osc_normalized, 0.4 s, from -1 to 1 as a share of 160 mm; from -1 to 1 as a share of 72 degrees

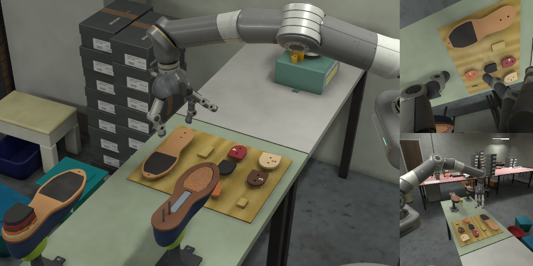R 713 -119 206, -9 4 -99, -77 -64 5, 75, tips 0 -50 176, 30 124 157, 0 48 178, -30 123 158. Base. Camera 652 1450 1273, -1 -82 -57, -100 0 2

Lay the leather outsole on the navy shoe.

[0.052, -0.499, -0.331, -0.034, -0.018, -0.491, 0.00, 0.000, 0.000, 0.000, 0.000, 0.000, 0.000, 0.000, 0.000, 0.000, 0.000, 0.000, 0.000, 0.000, 0.000, 0.000]
